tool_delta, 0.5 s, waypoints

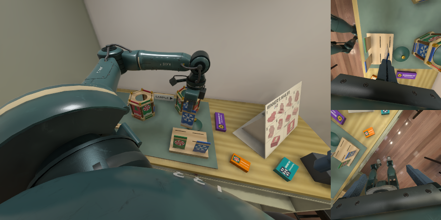R 307 194 25, 0 100 0, 67 0 -74, 110. L 113 347 368, 0 100 0, 38 0 92, 2. Base. Head 48 44. Camera 592, 0 69 72, 100 0 0

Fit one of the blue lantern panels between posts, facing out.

R500500500 L677530451500501562498 B500500500
